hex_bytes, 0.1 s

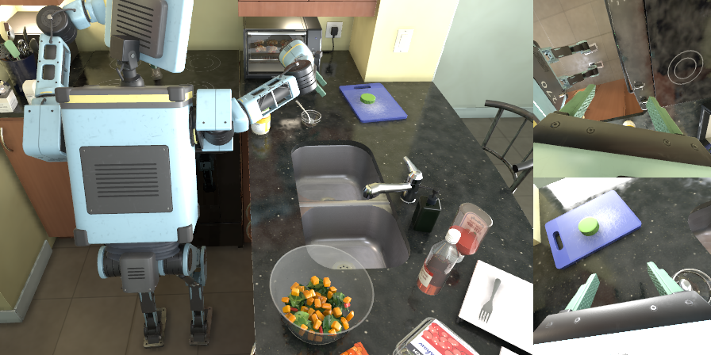R 255 850 1530, 68 72 -12, -14 -4 -99, 85. L -366 666 1386, 1 100 0, 42 0 91, 90. Camera 1865, 1 66 75, 100 -2 0

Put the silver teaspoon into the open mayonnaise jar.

77A85D7617407BC88639E8008008008008008002DD
